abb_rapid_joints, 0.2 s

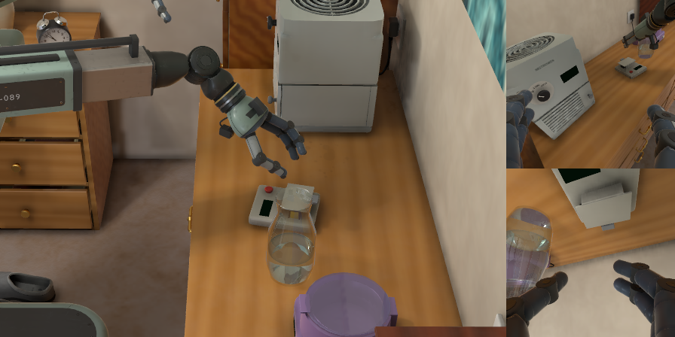R joints -22 84 112 -45 -55 -24, 707 -58 973, 68 -35 -64, 46 89 0, 52, tips 0 -35 145, 12 34 147, -12 35 147. L joints 51 91 14 65 -88 -15, 503 373 1093, 73 -54 -41, -67 -69 -27, 126, tips 0 75 145, 12 -74 147, -12 -74 147. Torso joints 679. Camera 604 -1325 1956, 2 78 -62, 100 -1 2
T_ROB_R: MoveAbsJ [-21.9,83.6,111.7,-44.9,-55.1,-24.0], vmax, fine, tool0;
T_ROB_R: g_MoveTo 52.1;
T_ROB_R: Set_thumb [0.0,-34.9,145.1];
T_ROB_R: Set_index [11.5,34.0,146.9];
T_ROB_R: Set_middle [-11.5,34.5,146.9];
T_ROB_L: MoveAbsJ [50.6,90.8,13.8,65.4,-87.9,-15.2], vmax, fine, tool0;
T_ROB_L: g_MoveTo 126.1;
T_ROB_L: Set_thumb [0.0,75.2,145.4];
T_ROB_L: Set_index [11.5,-74.1,146.5];
T_ROB_L: Set_middle [-11.5,-74.1,146.5];
Set_torso [679.0];

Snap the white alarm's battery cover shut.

Stop;
